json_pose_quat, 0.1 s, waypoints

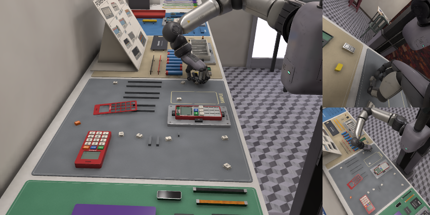R 346 -224 3, 0 0 -100, -88 47 0, 5, tips 14 27 90, 15 53 92, 5 36 62, -8 34 55. Base. Camera 417 764 473, 5 -86 -50, -100 -6 -1
{"arm": {"position": [0.346, -0.224, 0.003], "rotation": [0.000, -0.515, 0.857, 0.001], "gripper": 0.005, "thumb": [0.014, 0.027, 0.090], "index": [0.015, 0.053, 0.092], "middle": [0.005, 0.036, 0.062], "ring": [-0.008, 0.034, 0.055]}, "base": [0.000, 0.000, 0.000]}

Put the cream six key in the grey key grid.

{"arm": {"position": [0.346, -0.224, 0.002], "rotation": [0.002, -0.513, 0.859, 0.000], "index": [0.015, 0.052, 0.092]}}
